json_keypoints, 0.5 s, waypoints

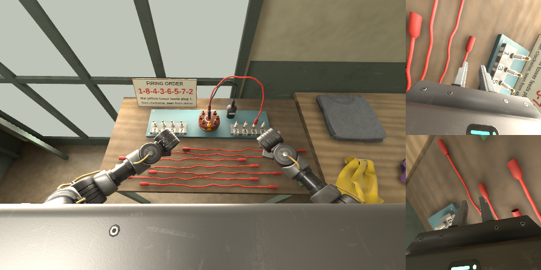R 467 -337 62, 22 -39 -89, -89 31 -35, 27. L 490 196 63, 33 29 -90, 93 8 37, 27. Base. Head 0 60. Camera 117 0 818, 50 0 -87, 0 -100 0
{"right": {"points": [440.7, -289.2, 168.8, 487.2, -343.7, 69.7, 445.8, -329.4, 53.4]}, "left": {"points": [449.6, 160.5, 170.3, 511.3, 197.4, 71.4, 468.1, 193.7, 54.1]}, "base": [0.0, 0.0, 0.000], "head": [-0.001, 1.048]}

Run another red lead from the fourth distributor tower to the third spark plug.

{"right": {"points": [453.9, -281.3, 150.2, 472.6, -351.5, 51.8, 426.0, -348.5, 52.0]}, "left": {"points": [488.3, 183.6, 155.4, 513.4, 243.6, 51.9, 466.7, 244.6, 51.7]}, "base": [0.2, 0.0, -0.001]}
